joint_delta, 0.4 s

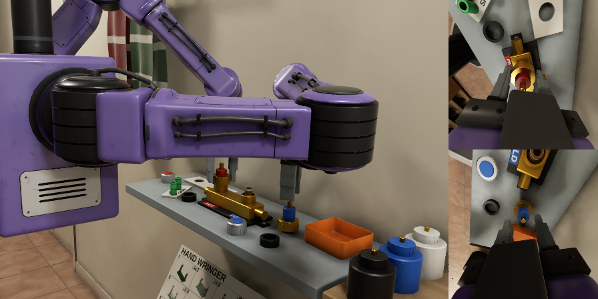R joints 90 45 94 104 -50 -116 -27, 491 -157 88, 0 0 -100, 82 58 0, 42. L joints 148 -8 28 103 3 -53 118, 457 45 73, 0 0 -100, 93 -36 0, 43. Torso joints 692. Base. Camera -95 -771 347, 55 81 -21, 83 -56 3

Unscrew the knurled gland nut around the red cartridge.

L494497499499497506497490
